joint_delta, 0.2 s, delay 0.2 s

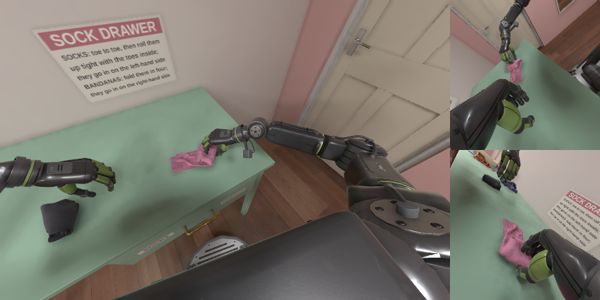R joints 48 51 -64 105 86 -35 -27, 472 -90 214, 15 31 -94, 42 84 34, 29, tips 15 25 124, 21 69 125, 4 69 125, -12 69 122, -28 72 110. L joints 29 68 -22 114 102 -79 -46, 378 274 296, 1 0 -100, -19 98 -1, 31, tips 15 -24 124, 21 -70 125, 4 -70 125, -12 -70 122, -28 -73 109. Torso joints 398. Base. Head -18 52. Camera 93 -22 722, 58 -19 -79, -31 -95 0

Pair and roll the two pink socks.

R491495497491499508489501t500499500i500500500m500499500l500500500 L500500500500500500500501t500500500i500500500m500500500l500500500 B500500500
